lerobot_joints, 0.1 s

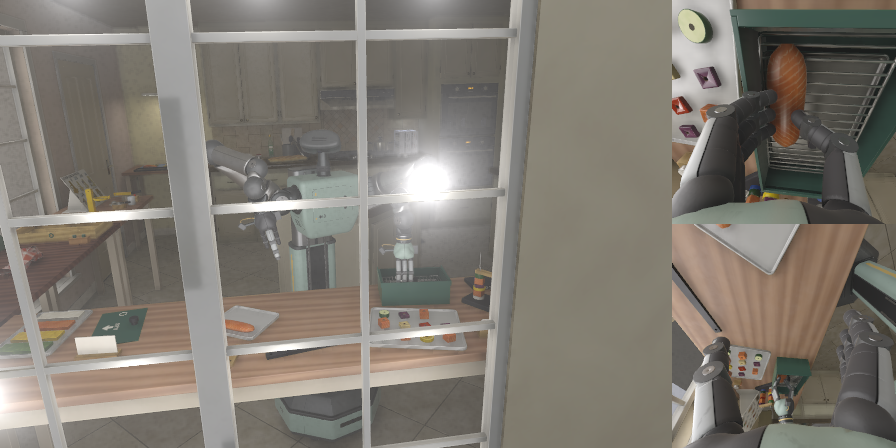R joints 5 132 3 119 -58 48 -31, 404 -381 256, 6 22 -97, -97 24 0, 126, tips 0 -75 145, 23 74 147, 0 74 147, -23 74 147. L joints 116 20 -117 97 -65 18 136, 562 78 93, 8 -5 -100, -85 51 -10, 17, tips 0 18 144, 23 -16 146, 0 -17 146, -23 -16 146. Torso joints 690. Base. Camera 1882 -886 784, -86 44 -28, 46 89 -3
{"right_j1.pos": 5.4, "right_j2.pos": 132.3, "right_j3.pos": 2.7, "right_j4.pos": 119.4, "right_j5.pos": -58.3, "right_j6.pos": 48.0, "right_j7.pos": -31.3, "right_grip.pos": 100, "right_thumb_x.pos": 0.0, "right_thumb_y.pos": -75.3, "right_thumb_z.pos": 145.1, "right_index_x.pos": 23.0, "right_index_y.pos": 73.6, "right_index_z.pos": 146.7, "right_middle_x.pos": 0.0, "right_middle_y.pos": 73.6, "right_middle_z.pos": 146.7, "right_ring_x.pos": -23.0, "right_ring_y.pos": 73.6, "right_ring_z.pos": 146.7, "left_j1.pos": 115.8, "left_j2.pos": 19.5, "left_j3.pos": -117.3, "left_j4.pos": 96.7, "left_j5.pos": -65.1, "left_j6.pos": 17.8, "left_j7.pos": 135.9, "left_grip.pos": 14, "left_thumb_x.pos": 0.0, "left_thumb_y.pos": 17.5, "left_thumb_z.pos": 144.4, "left_index_x.pos": 23.0, "left_index_y.pos": -16.5, "left_index_z.pos": 146.5, "left_middle_x.pos": 0.0, "left_middle_y.pos": -17.4, "left_middle_z.pos": 146.1, "left_ring_x.pos": -23.0, "left_ring_y.pos": -16.2, "left_ring_z.pos": 146.4, "t1.pos": 690.1, "forward.pos": 0.0, "left.pos": 0.0, "turn_left.pos": 0.0}

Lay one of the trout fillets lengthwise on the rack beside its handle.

{"right_j1.pos": 4.9, "right_j2.pos": 132.4, "right_j3.pos": 2.8, "right_j4.pos": 119.1, "right_j5.pos": -58.2, "right_j6.pos": 48.0, "right_j7.pos": -31.3, "right_grip.pos": 100, "right_thumb_x.pos": 0.0, "right_thumb_y.pos": -75.3, "right_thumb_z.pos": 145.1, "right_index_x.pos": 23.0, "right_index_y.pos": 73.6, "right_index_z.pos": 146.8, "right_middle_x.pos": 0.0, "right_middle_y.pos": 73.6, "right_middle_z.pos": 146.8, "right_ring_x.pos": -23.0, "right_ring_y.pos": 73.6, "right_ring_z.pos": 146.8, "left_j1.pos": 114.9, "left_j2.pos": 19.3, "left_j3.pos": -117.7, "left_j4.pos": 96.2, "left_j5.pos": -64.8, "left_j6.pos": 17.7, "left_j7.pos": 135.6, "left_grip.pos": 12, "left_thumb_x.pos": 0.0, "left_thumb_y.pos": 16.2, "left_thumb_z.pos": 144.5, "left_index_x.pos": 23.0, "left_index_y.pos": -15.5, "left_index_z.pos": 146.5, "left_middle_x.pos": 0.0, "left_middle_y.pos": -17.4, "left_middle_z.pos": 147.1, "left_ring_x.pos": -23.0, "left_ring_y.pos": -14.6, "left_ring_z.pos": 146.7, "t1.pos": 689.6, "forward.pos": 0.0, "left.pos": -0.1, "turn_left.pos": 0.0}
